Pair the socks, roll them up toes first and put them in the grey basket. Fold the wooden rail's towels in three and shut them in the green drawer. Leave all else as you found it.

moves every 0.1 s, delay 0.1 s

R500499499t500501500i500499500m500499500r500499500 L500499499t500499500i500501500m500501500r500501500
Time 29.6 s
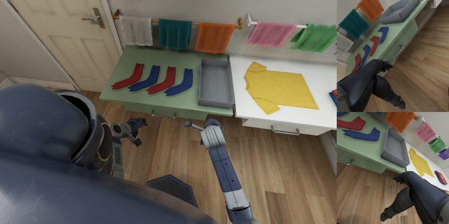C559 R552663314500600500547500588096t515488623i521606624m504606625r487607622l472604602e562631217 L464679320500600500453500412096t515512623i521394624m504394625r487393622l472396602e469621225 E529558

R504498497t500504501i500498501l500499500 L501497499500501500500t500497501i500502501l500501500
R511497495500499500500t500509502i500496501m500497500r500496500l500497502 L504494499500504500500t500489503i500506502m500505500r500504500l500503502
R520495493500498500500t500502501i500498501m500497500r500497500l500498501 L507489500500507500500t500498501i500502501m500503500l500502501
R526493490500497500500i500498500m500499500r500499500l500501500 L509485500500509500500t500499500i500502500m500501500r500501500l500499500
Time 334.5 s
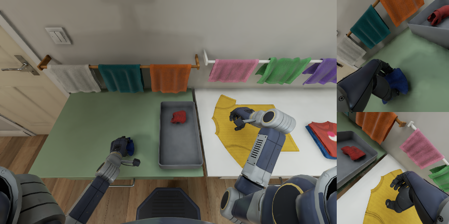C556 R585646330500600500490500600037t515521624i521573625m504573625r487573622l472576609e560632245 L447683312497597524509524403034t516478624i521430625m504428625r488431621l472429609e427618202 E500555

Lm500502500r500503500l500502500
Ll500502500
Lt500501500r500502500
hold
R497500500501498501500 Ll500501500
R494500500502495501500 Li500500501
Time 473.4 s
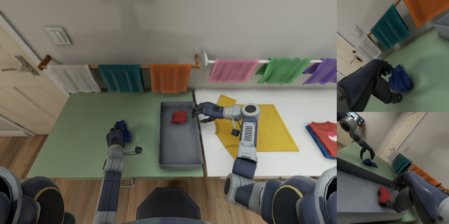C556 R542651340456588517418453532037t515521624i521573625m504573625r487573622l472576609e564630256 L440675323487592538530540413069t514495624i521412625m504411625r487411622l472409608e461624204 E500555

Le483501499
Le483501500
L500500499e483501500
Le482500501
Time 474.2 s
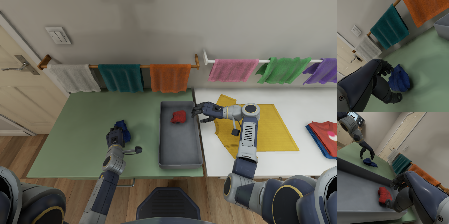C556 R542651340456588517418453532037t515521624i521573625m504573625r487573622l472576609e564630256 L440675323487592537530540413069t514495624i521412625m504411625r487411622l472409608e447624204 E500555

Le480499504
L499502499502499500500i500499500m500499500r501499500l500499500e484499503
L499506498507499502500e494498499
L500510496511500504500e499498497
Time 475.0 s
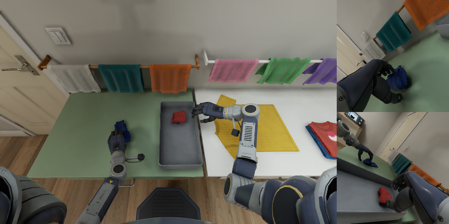C556 R542651340456588517418453532037t515521624i521573625m504573625r487573622l472576609e564630256 L440680322481582554527557422067t515494624i521412625m504412625r488411622l472410609e436623204 E500555

L500501502503500501500t500497500i500502500r500504500l500504500
L499501501502499501500t500492500i500505500m500504500r500506500l500506500
L499502501502500501500t501486499i500508500m500505499
L499502502503500501500t501486499i500508500m500505500r500505500l500504500
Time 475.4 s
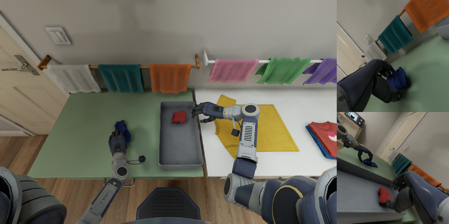C556 R542651340456588517418453532037t515521624i521573625m504573625r487573622l472576609e564630256 L440680323480580557526561425059t515489624i521415625m504414625r488416622l472415609e436623205 E500555

L498501502503500501500t501484497i500510499m500507499r500506500l500505500
L499500502503500501500t500486497i500510498m500508499r500508500l500507500
L500501502t500488498i500510499m500509499r500508500l500507500
L499501501502500500500i500507499m500507500r500507499l500507500
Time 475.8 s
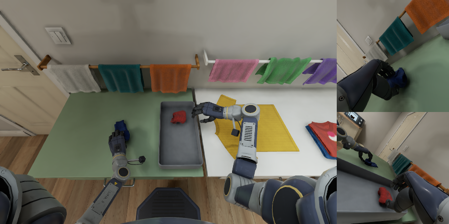C556 R542651340456588517418453532037t515521624i521573625m504573625r487573622l472576609e564630256 L439681324479577561525564427030t516470622i521428624m504422624r488423622l472421609e435624207 E500555

L499501501502500501500t500495499i500506500m500506500r500506499l500506500
L499502501502500501500t500495499i499505499m500505500r500506500l500506500
L499502501502500500500t500496500m500505500r500505500l500505500
L499501500502500500500t500496500i500504500r500504500l500504500
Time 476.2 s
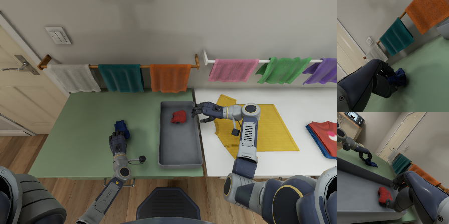C556 R542651340456588517418453532037t515521624i521573625m504573625r487573622l472576609e564630256 L439682325479575563524566429015t516463621i521435624m504431624r488432621l472430609e435625209 E500555

L500501500502500501500t500495499i500506500m500504500r500504500l500504500
L500501500502500501500t500493498i500507499m500504499r500504500
L500501500502500501500t500492497i500508498m500505499r500504500l500504500
L500501500t501491497i500508498
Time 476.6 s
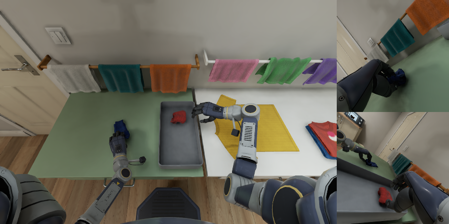C556 R542651340456588517418453532037t515521624i521573625m504573625r487573622l472576609e564630256 L439682326478573565524569431011t516462622i521437625m504435624r488437622l472435609e435625210 E500555

L500501500501500500500m501504499r500502500
Ll500501500
L499501499501500500500t500491497i500508498m500504499r500502500l500501500
hold
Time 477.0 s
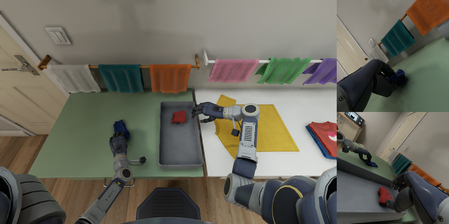C556 R542651340456588517418453532037t515521624i521573625m504573625r487573622l472576609e564630256 L439683326478572566523570432009t516461622i521437625m504437624r488439622l472438609e435625211 E500555

Lt500490497i499509498l501501500
L500500500501500501500m500504499r500502500l501502500
Li499509497
Lt500489496i500510497m501505499r500502500
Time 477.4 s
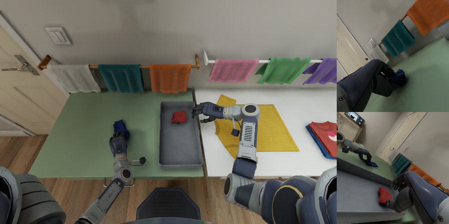C556 R542651340456588517418453532037t515521624i521573625m504573625r487573622l472576609e564630256 L439683326477571567523571433009t516461622i521438625m504437625r488441622l473439609e435625211 E500555

Ll500501500
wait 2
Lt500488496r500501499
hold
L500500499i499510497m500505498r500501500l500501500
Li499511497r500501500
hold
Lr500502500
Lt501487495
Lm500505498l500501500
hold
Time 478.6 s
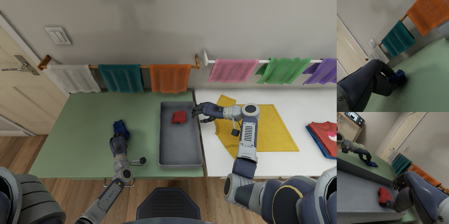C556 R542651340456588517418453532037t515521624i521573625m504573625r487573622l472576609e564630256 L439683326477570567523571433008t517461623i521438626m504439625r488444622l473442609e435625211 E500555

L499498500497499499500
L499496501494499498500
L499493501490500496500
L499491502488500496500m500505498
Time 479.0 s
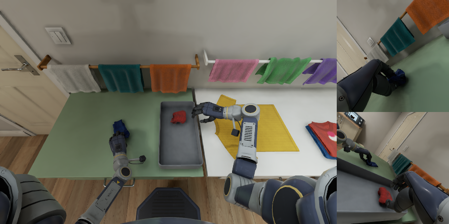C556 R542651340456588517418453532037t515521624i521573625m504573625r487573622l472576609e564630256 L439682326478575562525566429008t517461623i521438626m504439625r488444622l473443609e436625210 E500555

L499490502488500496500
L499490503488500496500i500511496
L499490504488500496500
L498491504488500496500
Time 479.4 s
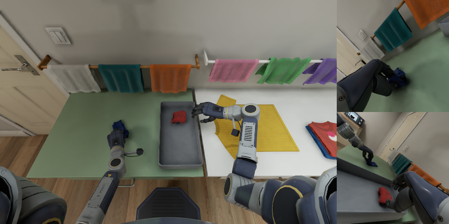C556 R542651340456588517418453532037t515521624i521573625m504573625r487573622l472576609e564630256 L438678328484588545530547417007t517462623i521439625m504439625r488444622l473443609e443625208 E500555

L498493504487500496500
L499493505486500495500
L499492505485500495500
L499492505484500495500
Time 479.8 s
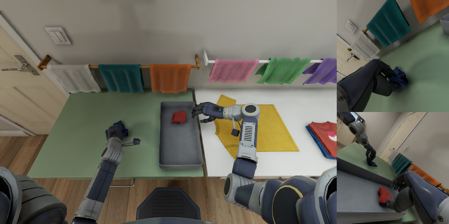C556 R542651340456588517418453532037t515521624i521573625m504573625r487573622l472576609e564630256 L437675329491596526533527410007t517462623i521439625m504440625r488444622l473443609e442628214 E500555

L498493506484500494500
L498493507485500494500
L497494507485500495500
L497496507484500495500
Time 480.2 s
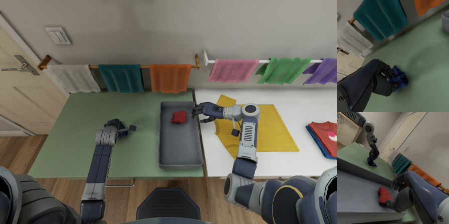C556 R542651340456588517418453532037t515521624i521573625m504573625r487573622l472576609e564630255 L436672332500600502535502406007t517462623i521440625m504440625r488444622l473443609e450632228 E500555

L497498508484500494500
L496500508485499494500
L496500508485498495500
L496500509485498495500e520490550
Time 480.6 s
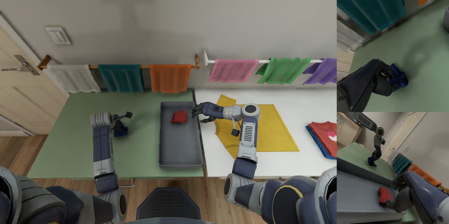C556 R542651340456588517418453532037t515521624i521573625m504573625r487573622l472576609e564630255 L435672334508598482535480408007t517462623i521440625m504440625r488444622l473443609e458632243 E500555

L496500510485498494500e516486550
L497500509485498494500
L495500509485498495500
L495501510485499495500
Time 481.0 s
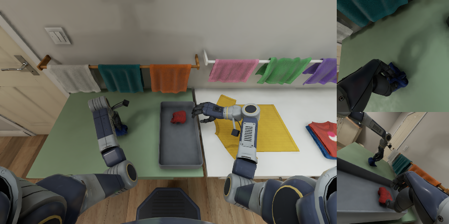C556 R542651340456588517418453532037t515521624i521573625m504573625r487573622l472576609e564630255 L434672338519588457534453419006t516462623i521440625m504440624r488444622l473443609e464624269 E500555

L496502509485499494500
L496505509485498494500
L495507509486498494500
L496508508487498494500t501486495
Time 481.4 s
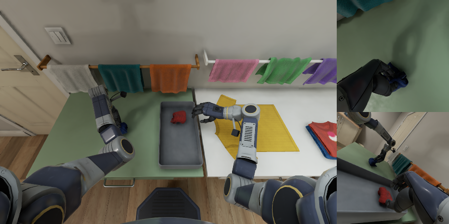C556 R542651339456588517418453532037t515521624i521573625m504573625r487573622l472576609e564630255 L432674342528574439530433433006t516462623i521441625m504440624r488444622l473443609e458614286 E500555

L497509507488499495500
L497509505491500496500
L498507502494500497500
Lm500504499r500501500
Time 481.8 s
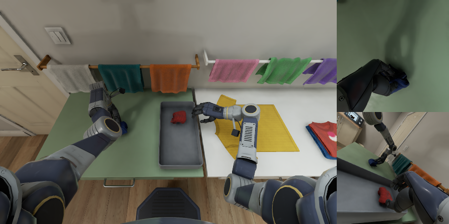C556 R542651339456588517418453532037t515521624i521573625m504573625r487573622l472576609e564630255 L431677344534562429526421444006t516462623i521441625m504440624r488444622l473443609e447604296 E500555

hold
hold
hold
Ll500501500
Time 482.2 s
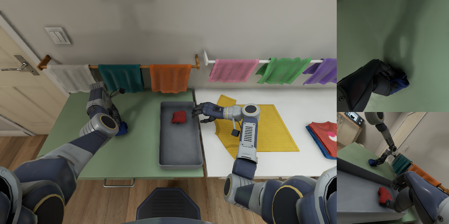C556 R542651339456588517418453532037t515521624i521573625m504573625r487573622l472576609e564630255 L431677344534562429526421444006t516462623i521441625m503441625r488445622l473443609e447603296 E500555

hold
L501500499
hold
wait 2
L499500499502500501500t501489496i500507498m501503499
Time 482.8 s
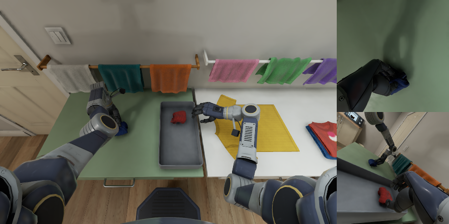C556 R542651339456588517418453532037t515521624i521573625m504573625r487573622l472576609e564630255 L431678344534562429526421444006t516462623i521441625m503441625r488445622l473444609e447603296 E500555

L498501500505500502500t500491497i500506498
L498503501507500503500t500495498i500504499m500502499r500499500l500498500
L498503502509500505500t499502500i499500500m500499500r500495500l500494500
L498502501511500505500t499506501i499497500m500497500r500492500l500493500
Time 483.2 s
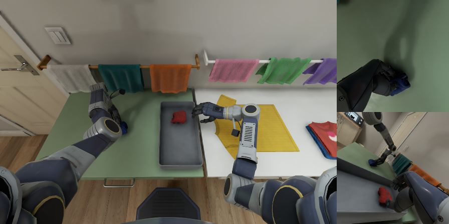C556 R542651339456588517418453532037t515521624i521573625m504573625r487573622l472576609e564630255 L430679345531569434529427438007t516463623i521441625m504440625r488444622l473443609e452609292 E500555

L499501500511500505500t499508501i500495500m500496500r500492500l500493500
L500501500511500506500t500507501m500496500l500495500
L500500500512500506500t500507500i500496500m500497500r500496500l500495500
L500500499512500505500t500505500l500497500
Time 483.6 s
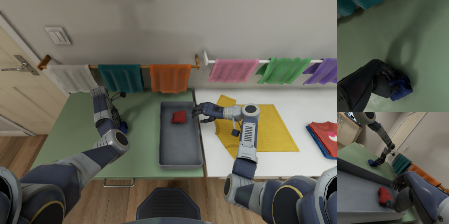C556 R542651339456588517418453532037t515521624i521573625m504573625r487573622l472576609e564630255 L430680347525580446534440428019t515470624i521436625m504436625r488436622l472435609e457615285 E500555

L500500498512500505500t500505500i500498500m500498500r500497500l500497500
L500500498512500505500t500501500
L500499499512500505500t500501500i500497500m500497500r500497500l500497500
L500499500511500505500
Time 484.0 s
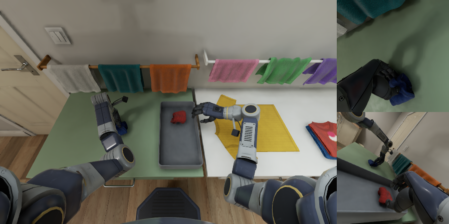C556 R542651339456588517418453532037t515521624i521573625m504573625r487573622l472576609e564630255 L429680347518591461538457418027t515476624i521434625m504434625r488433622l472431609e461622274 E500555

L499499500511500505500t500503500i500496500m500496500r500496500l500496500
L499499500511500505500t500503500
L499499500510500504500t500505500i500496500m500495500r500496500l500495500
L500498500504500502500t500504500m500497500
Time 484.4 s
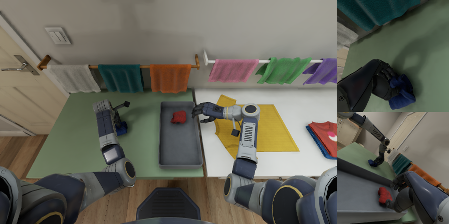C556 R542651340456588517418453532037t515521624i521573625m504573625r487573622l472576609e564630255 L429680348510597478541475412033t515478624i521430625m504430625r488429622l472427609e462626264 E500555

L500496499498500499500t500505500i500496500m500496500r500496500l500496500
L500493499494500497500
L500491500492500496500t500504500i500497500m500498500r500497500l500498500
L500491499492500497500t499500500
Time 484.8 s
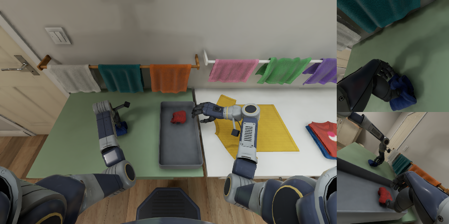C556 R542651340456588517418453532037t515521624i521573625m504573625r487573622l472576609e564630255 L429678349511596476541473413043t515483624i521425625m504425625r488424622l472422609e462625267 E500555

L500492498494500498500t500499500m500499500
Lt500498500
L500498498499500499500
hold
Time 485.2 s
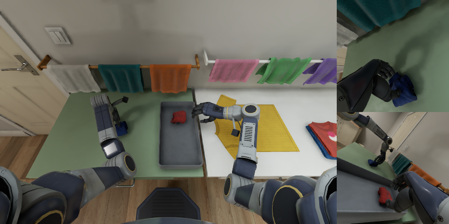C556 R542651340456588517418453532037t515521624i521573625m504573625r487573622l472576609e564630255 L429676348514594469540466415044t515483624i521424625m504424625r488423622l472422609e462624270 E500555

hold
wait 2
L499500500
hold
hold
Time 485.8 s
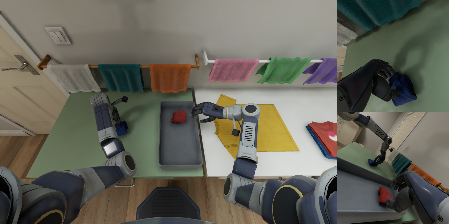C556 R542651340456588517418453532037t515521624i521573625m504573625r487573622l472576609e564630255 L429676348515594469540465415044t515483624i521424625m504424625r488423622l472422609e462624271 E500555

hold
hold
L500497498503501501500t500501500i500499500m500499500r500499500l500498500e504501496
L499493497506501503500t500503500i500497500m500497500r500497500l500496500
L499490495509501504500
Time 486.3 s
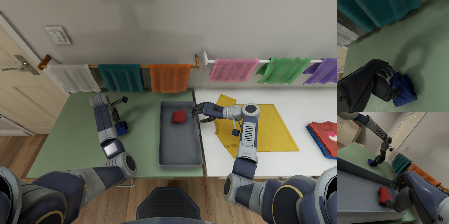C556 R542651339456588517418453532037t515521624i521573625m504573625r487573622l472576609e564630255 L429675348513595471539468414045t515483624i521423625m504423625r488423622l472421609e463624270 E500555

L499490493511501504500t500504500i500496500m500496500r500496500l500496500
L499491492513502505500t500504500m500497500r500497500
L500493490514502506500t500504500i500497500m500497500r500497500l500497500
L502496487514502506500t500504500i500496500m500496500r500496500l500497500
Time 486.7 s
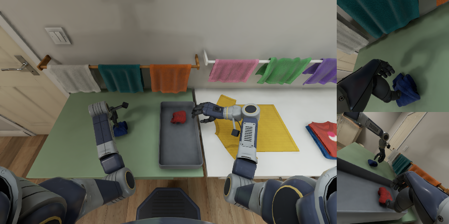C556 R542651340456588517418453532037t515521624i521573625m504573625r487573622l472576609e564630255 L428671346504600491539490408054t515488624i521419625m504419625r488418622l472415609e462630254 E500555

L504499483513501505500
L506501480513501505500t500505500i500495500m500495500r500495500l501498500
L507501480514501505500t500503500m500497500l501497500
L507501482514502505500t500505500i500495500m500495500r500495500
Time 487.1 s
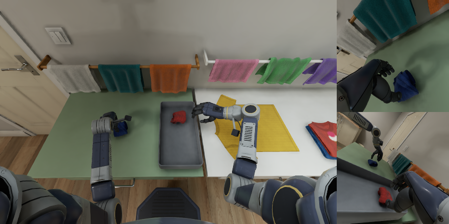C556 R542651340456588517418453532037t515521624i521573625m504573625r487573622l472576609e564630255 L430671340496600509537510408063t515492624i521414625m504414625r488413622l472412609e455632237 E500555

L506502485513502505500l500497499
L503505490514500505500t500504500i500496500m500496500r500496500l500496499
L502508494514500505500t500503500m500497500l500496499
L502511495513500504500t500503500i500498500r500498500l500497499
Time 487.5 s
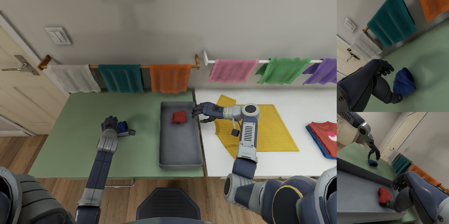C556 R542651340456588517418453532037t515521624i521573625m504573625r487573622l472576609e564630256 L432673335487594532533535412073t515497624i521409625m504409625r487408622l473407608e443629217 E500555

L501513496513500504500t500501500i500500501m501500500r500500499l500499500
L500512497512500504500t500502500i500498500m500498500r500498500l500498499e506498493
L501510497511500504500m500498500r500498500e502499496
L501509497510500504500t501500500i500499500m500501500r500501500l500501500
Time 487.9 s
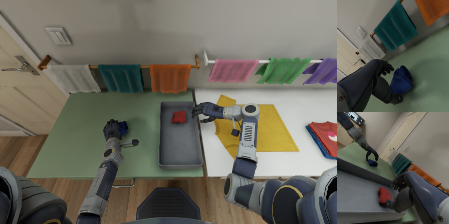C556 R542651340456588517418453532037t515521624i521573625m504573625r487573622l472576609e564630256 L432678335481585548530552420077t515499624i521407625m504407625r487406622l473405607e444628213 E500555

L501506498508500502500t501494500i500503500l500502501
L501502500505500501500t500498500l500504502
L499501501503500501500t500497500m500501500r500506500l500506502
L499501502503500501500t500492500i500505500m500504500r500507500l500506501
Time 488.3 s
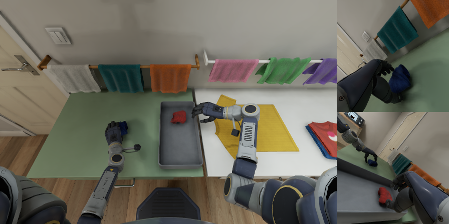C556 R542651340456588517418453532037t515521624i521573625m504573625r487573622l472576609e564630256 L432679335479581555529559424071t515495624i521410625m504409625r487409622l472408608e443628213 E500555

L499502502t501486500i500508501m500506500l500504500
L498501503502500501500t501485499i500509500m500507499r500504500l500503500
L498500503503500501500t501485498i500510499m500508499r500505500l500505500
L499500501503500501500t500485498i500511499m500509500r500508500l500507500
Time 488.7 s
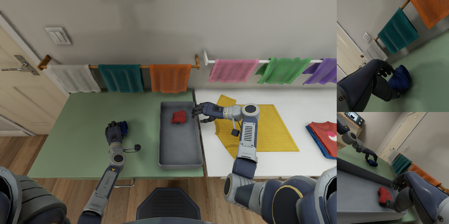C556 R542651340456588517418453532037t515521624i521573625m504573625r487573622l472576609e564630255 L432680336478578558528562427045t516479624i521420625m504417624r488417622l473416609e442628215 E500555

L499500501503500501500t500491498m500508500r500509500l500508500
L499501502503500501500t500497500i500506500m500507500r500509500l500508500
L499501502t500501501m500505500r500508500l500508500
L499501501502499501500t499502501r500506500l500506500
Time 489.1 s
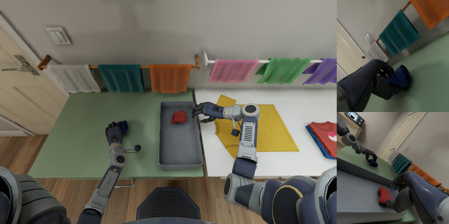C556 R542651340456588517418453532037t515521624i521573625m504573625r487573622l472576609e564630256 L431681337477576561527565429029t516471623i521428625m504426625r488427622l472425609e442628216 E500555

L499501501502499501500t499503501r500502500l500502500
L500501501502500501500t499504501r500499500l500499500
L499501500502500501500t500505501i500499501m500501501r500497500l500497500
L499502500502500501500t500501501i500502501m500502501r500501500l500501500
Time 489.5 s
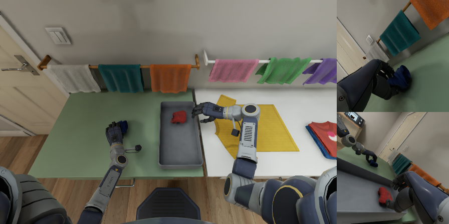C556 R542651340456588517418453532037t515521624i521573625m504573625r487573622l472576609e564630256 L431681338475574563526568431032t515476624i521429625m504428625r488429622l472427609e442629217 E500555

L500501500503500500500t500497500i500501500m499500500r500503500l500503500
L500501500503500500500t501488498i500506499m500502499r500505500l500505500
L500501500502500501500t501481495i500509498m500505499r500504500l500504500
L499501500t502482495i499509498
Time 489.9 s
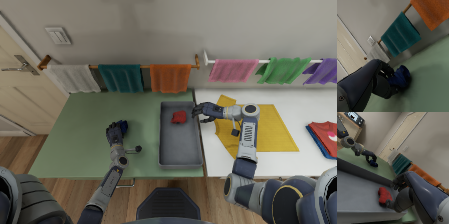C556 R542651340456588517418453532037t515521624i521573625m504573625r487573622l472576609e564630256 L431682339475571566525570434019t516466623i521433625m504430625r488433622l472432609e442629218 E500555

L500501500501500500500i499508498m500505499r500503500l500502500
L500501500502500500500t501491497m500504499l500503500
Lt501491497i500508498r500502500
L500500499501500501500r500502500
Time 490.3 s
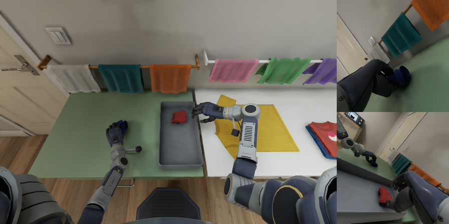C556 R542651340456588517418453532037t515521624i521573625m504573625r487573622l472576609e564630255 L431682339475570567525572435013t516462622i521434625m504434624r488436622l472435609e442629219 E500555

L500500499501500501500i500508498m500503499l500501500
L500501499t501490497
L499501499501500500500
Li500509498r500501500l500501500
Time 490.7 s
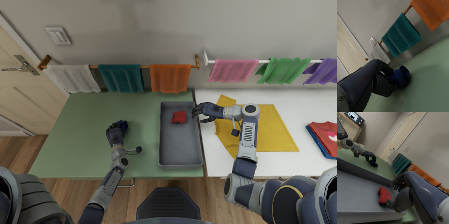C556 R542651340456588517418453532037t515521624i521573625m504573625r487573622l472576609e564630256 L431683339474568568525573436012t516462622i521434625m504434624r488438622l472436609e442629220 E500555

L500500499501500501500m500504500
Lr500501500
Lt501489496i499510497r500501500l500501500
Lr500501500
Lm501504498r500501500l500501500
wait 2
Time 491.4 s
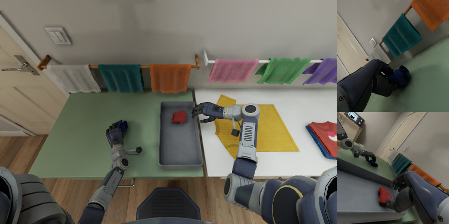C556 R542651340456588517418453532037t515521624i521573625m504573625r487573622l472576609e564630256 L431683339473568569524574437011t516462622i521435625m504436625r488439622l472437609e442630220 E500555

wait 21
R501497499500502500500 L500493500499501499500
R502495499501504500500 L501486500
R504492498501505500500 L501479499498501499500m500503499
R507490498500507500500 L502475499496501498500
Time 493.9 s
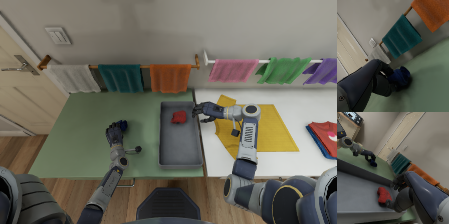C556 R542650340457588518419453534037t515521624i521573625m504573625r487573622l472576609e564630254 L431680339475569568524573436011t516462622i521435625m504436624r488440622l472438609e441629218 E500555

R510488499500509500500 L506474499496502498500
R511487499500510500500 L510474499497502499500
R513486500500510500500 L515476498498502499500
R516486501500510500500 L521477498498503499500
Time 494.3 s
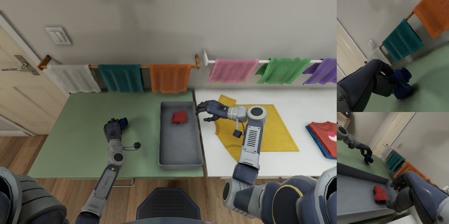C556 R547645340460588524424453546037t515521624i521573625m504573625r487573622l472576609e562631251 L434668339478573564524568431011t516462622i521435625m504436624r488440622l472438609e442627212 E500555

R518486501500510500500 L525479497497503500500
R519485501500510500500 L528480496497503500500
R519485502500509500500 L530482496497503499500
R519486503501509500500 L531485497497502499500
